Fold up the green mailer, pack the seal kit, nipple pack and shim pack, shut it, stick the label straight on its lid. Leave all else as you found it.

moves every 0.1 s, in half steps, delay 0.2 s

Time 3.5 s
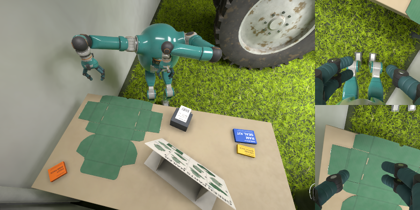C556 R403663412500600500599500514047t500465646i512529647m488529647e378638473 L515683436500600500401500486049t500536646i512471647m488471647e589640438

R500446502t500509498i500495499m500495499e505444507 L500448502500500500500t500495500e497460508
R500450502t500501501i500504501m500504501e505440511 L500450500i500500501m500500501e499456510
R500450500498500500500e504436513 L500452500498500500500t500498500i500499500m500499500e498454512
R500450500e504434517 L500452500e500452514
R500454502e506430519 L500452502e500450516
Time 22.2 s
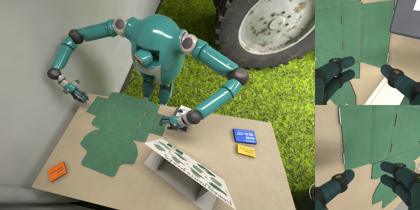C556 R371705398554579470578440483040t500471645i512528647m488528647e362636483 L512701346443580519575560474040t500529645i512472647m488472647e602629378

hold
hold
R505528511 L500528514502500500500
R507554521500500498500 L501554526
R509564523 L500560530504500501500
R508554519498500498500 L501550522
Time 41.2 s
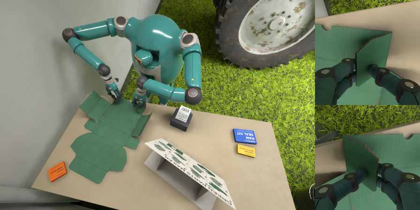C556 R425712407512597480593482467005t500489645i512511646m488511648e366624464 L466710388477597494591519463005t500510646i512489647m488486648e547645360

R517508494488496470500t500493499i500510499m500508497 L485508508512506530500t500507498i500490499m500494498
R513510494489498474500t500487500i500512500m500512500 L487510506511504526500t500513498i500488500m500489499
R513510496493498479500t500486500i500508501m500509501 L487510506508502519500t500514499i500493500m500492500
R513512496494496483500t500488500 L489512505506502515500t500512500i500496501m500495501
R511514495495498489500 L489514505505502511500
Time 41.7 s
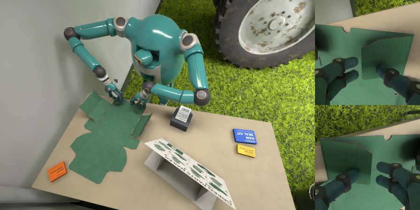C556 R430714406539587471585454475035t500473645i512526646m488525646e363628473 L461712391452587505580547462035t500527644i512474646m488475646e560652363

R510514497 L491516505
R506512499t500499500 L494512503t500501501
Rt500501500 Lt500499501i500501500
R492488503499500496500t500502501 L511488495501500504500t500497501
R475464509497498490500t500503501 L528464490505502511500t500497501
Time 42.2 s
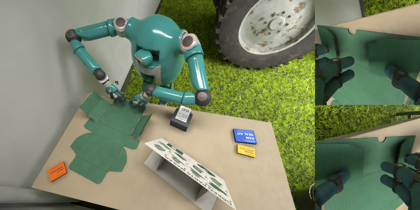C556 R432717405545584470582448477046t500465645i512528647m488528647e364631473 L459715392446584508577552463047t500535644i512472647m488472647e561655364

R457454517497498492500t500504501 L543454483t500497501
R449462521 L553462481500500502500t500497501
R442486523505502511500t500503500 L557484479495498489500t500497500
R441506520509504525500e500470512 L558508477491496475500
R457514517509504523500e503478496 L543514482491496475500
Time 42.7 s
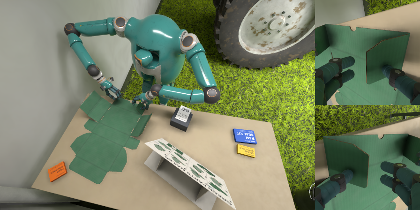C556 R424709408549581469580444478042t500469646i512528647m488528647e362625483 L467707388443581509574556463042t500531646i512472647m488472647e573647365

R481508508e501490496 L519506490
Re500500498
R498498500502500502500
hold
R502502500500500500500
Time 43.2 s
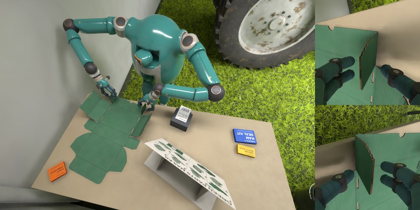C556 R415711411537589472586456474040t500471645i512528647m488528647e362620484 L477708385454589504582544463040t500529646i512472647m488472647e575643364

hold
R500500500t500501500i500499500m500499500 Lt500499500i500501500m500501500
R500498500496502512500t500505500i500495500m500495500 L498498500491500495500t500495500i500506500m500505500
R500492502492508527500i500495500 L494492499474498486500t500495500
R502488502487512537500t500505500i500495500m500495500 L492488497464494481500t500495500i500506500m500505500
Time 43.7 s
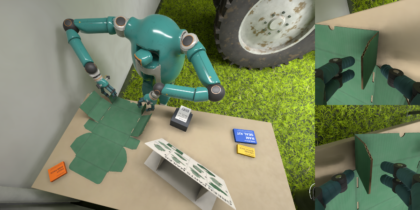C556 R415710411536589472586457474040t500471645i512528647m488528647e362620484 L477708385454589504582544462040t500529646i512472647m488472647e575643364

R500488500485514540500t500505500i500495500m500495500 L492488497460494481500t500495500i500505500m500505500
R503494496489514539500t500511500i500488500m500489500 L490494499466494479500t500489500i500506500m500511500
R507502493497512534500t500505499i500496499m500496499 L488504500475492476500t500495500i500506500m500510500
R505506493503510525500t500502500i500497500m500498500 L492508501485492480500t500495500i500506500m500505500
R503504496t500505500i500495500m500495500 L496506501t500495500i500506500m500506500
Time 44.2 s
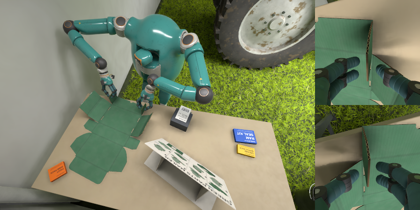C556 R414708411504592461593483468022t500480646i512519647m488519647e362622480 L475706384469592475588518457022t500520646i512481647m488481647e558645361

Rt500504500i500496500m500496500 Li500506500m500505500
Rt500505500i500495500m500495500 Lt500495500i500506500m500506500
Rt500504500i500495500m500495500 Lt500494500i500506500m500506500
Rt500504500i500495500 Lt500494500i500506500m500506500
Rt500505500i500495500m500495500 Lt500499499i500502499m500502499
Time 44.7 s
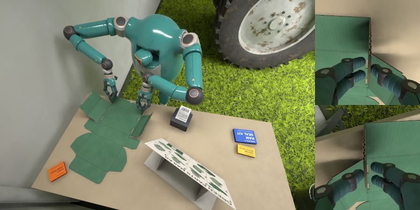C556 R415709410492592462593493464009t500487645i512513647m488513646e363625473 L474707384479592468591507459005t500512646i512490647m488490647e548646361

Rt500505500i500495500m500495500 Lt500493496i500506497m500506497
R500500500500500502500t500501500i500499500m500499500 Lt500486492i500511494m500511494
Rt500507496i500493497m500494497 Lt500481490i500514493m500514493
Rt500514492i500488494m500489494
Rt500518490i500485492m500487493
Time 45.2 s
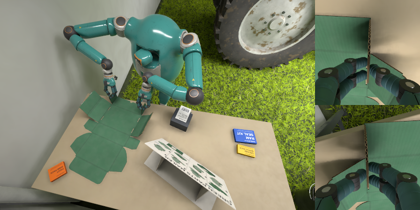C556 R415709411492592462593493464000t500491646i512508647m488508647e363625473 L474707384479592468591507459000t500509645i512493646m488494646e548646361

hold
Rm500487494
Rt500517491
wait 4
R498498500 L500498498
hold
hold
hold
